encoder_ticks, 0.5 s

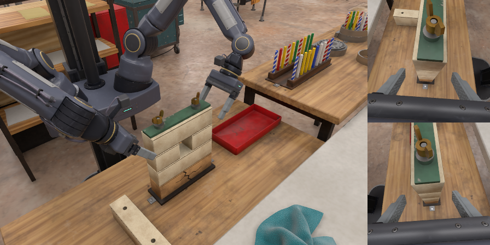R joints 10 47 27 88 0 51 -88, 504 -14 240, -10 63 -77, 99 15 0, 90. L joints 33 29 13 98 16 57 -113, 462 254 237, 9 -63 -77, -99 -15 0, 90. Torso joints 530. Base. Camera 1056 -185 734, -70 39 -60, 52 85 -5
2163,2588,2358,3045,2048,2628,1044,90,2428,2381,2199,3158,2234,2697,758,90,530,0,0,2048

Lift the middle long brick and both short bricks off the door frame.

2266,2777,2417,3034,2088,2529,891,90,2518,2563,2249,3147,2317,2625,597,90,531,0,0,2048
